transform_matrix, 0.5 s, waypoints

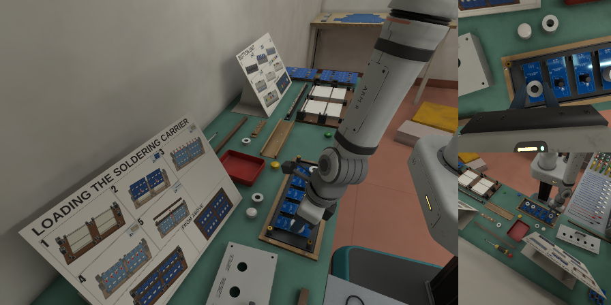R 447 201 837, 27 -6 -96, -21 -98 0, 32. Base. Camera 451 613 1370, 30 -73 -61, -94 -33 -6
matrix: 0.938 -0.215 0.273 0.447 -0.207 -0.977 -0.058 0.201 0.279 -0.002 -0.960 0.837; gripper: 0.032
base: 0.000 0.000 0.000

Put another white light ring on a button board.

matrix: 0.940 -0.211 0.270 0.447 -0.202 -0.978 -0.060 0.201 0.276 0.002 -0.961 0.841; gripper: 0.048
